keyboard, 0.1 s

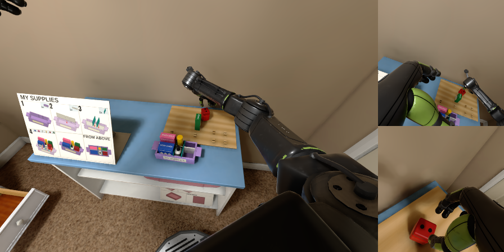R 99 534 634, -5 98 18, 97 1 25, 39, tips 15 20 125, 24 74 126, 6 74 126, -10 40 66, -22 39 59. L -252 32 262, 75 62 22, 36 -11 -93, 96, tips 15 12 123, 21 -106 124, 4 -106 125, -13 -107 122, -28 -104 102. Base. Head -25 48. Camera 1423, 0 75 67, 100 0 0

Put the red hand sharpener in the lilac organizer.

R> f9 w1 z12 thumb 0 -6 0 index 0 6 0 middle 0 6 0
